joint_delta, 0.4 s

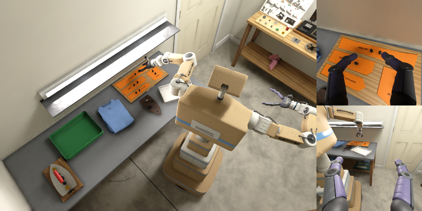R joints 36 72 -28 94 -58 59 132, 368 -283 332, 9 98 -17, 99 -10 -4, 126, tips 0 -74 146, 0 74 147. L joints 85 2 112 94 21 -3 1, 276 730 153, -11 74 -66, 99 7 -9, 59, tips 0 38 146, 0 -38 147. Torso joints 539. Base. Camera -787 -49 1684, 45 26 -86, 49 -87 0

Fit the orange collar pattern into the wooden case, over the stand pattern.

done
